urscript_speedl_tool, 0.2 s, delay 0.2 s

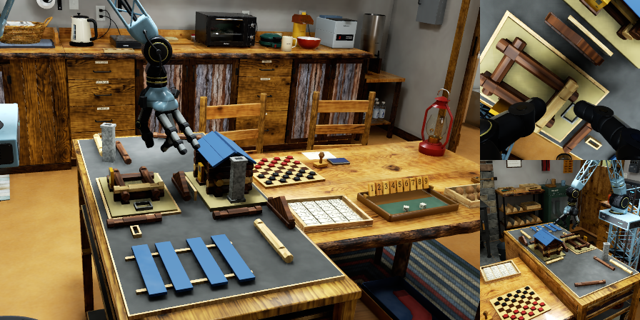R -217 514 1446, 2 100 -2, 84 -2 -55, 33, tips 0 -29 175, 30 125 157, 0 27 178, -30 124 157. Camera 1564, 2 36 93, 100 -7 0

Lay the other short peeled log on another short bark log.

speedl(in_tool([0.103, 0.027, -0.031, 0.01, -0.01, -0.72]), a=5)
rq_move(200)
set_thumb([0.000, 0.000, 0.000])
set_index([0.000, 0.000, 0.000])
set_middle([0.000, 0.000, 0.000])
set_ring([0.000, 0.000, 0.000])
